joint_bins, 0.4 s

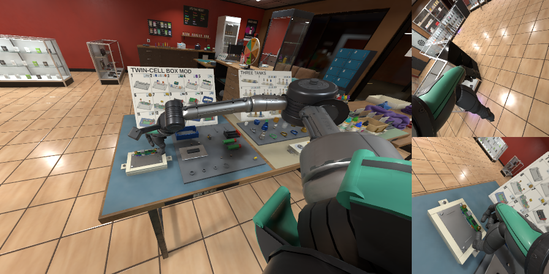R joints 117 60 -116 117 58 -55 64, 536 -193 37, 5 0 -100, 99 10 5, 15, tips 17 26 106, 17 68 108, 7 44 74, -10 40 66, -21 39 60. L joints 109 68 -61 106 69 -112 58, 477 359 298, 0 0 -100, -85 -53 0, 96, tips 15 12 123, 21 -106 124, 4 -106 125, -13 -107 122, -28 -104 102. Torso joints 233. Base. Head -40 30. Camera 130 -59 400, 59 -56 -59, -64 -76 9

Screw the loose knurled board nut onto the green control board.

129 136 127 119 162 159 53 41 128 128 128 128 128 128 128 128 128 128 128 128 128 128 128 128 128 128 128 128 128 128 255 128 128 128 128 128 128 128 128 128 128 128 128 128 128 128 128 128 128 128 128 128
